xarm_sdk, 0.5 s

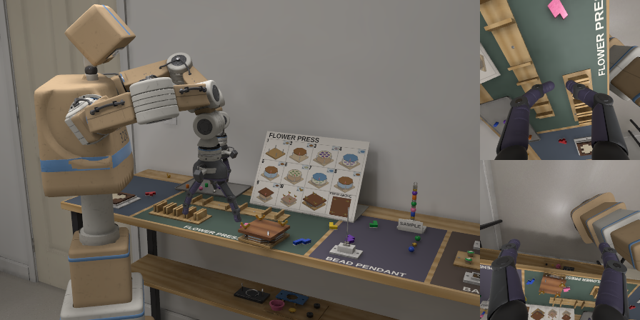R 319 -362 212, 0 0 -100, -84 54 0, 126, tips 0 -75 146, 0 74 147. L 418 131 133, 0 1 -100, -80 -60 0, 18, tips 0 18 146, 0 -17 146. Base. Camera 150 -1623 692, 19 95 -26, 98 -19 -1
right.set_servo_cartesian([319.4, -361.7, 211.8, 179.8, 0.2, -122.5])
right.set_gripper_position(850)
right.move_thumb(0.0, -74.6, 146.1)
right.move_index(0.0, 73.9, 146.7)
left.set_servo_cartesian([417.9, 131.0, 132.7, 180.0, 0.4, -53.2])
left.set_gripper_position(119)
left.move_thumb(0.0, 17.5, 146.0)
left.move_index(0.0, -16.7, 146.3)
base.move(0.0, 0.0, 0.0)

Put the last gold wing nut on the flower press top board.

right.set_servo_cartesian([319.4, -361.9, 211.7, 179.8, 0.2, -122.5])
right.move_thumb(0.0, -74.5, 146.1)
right.move_index(0.0, 73.3, 146.8)
left.set_servo_cartesian([404.5, 183.5, 132.3, 180.0, 0.5, -37.4])
left.set_gripper_position(118)
left.move_thumb(0.0, 18.3, 145.4)
left.move_index(0.0, -16.6, 146.4)
base.move(-0.1, 0.1, 0.0)
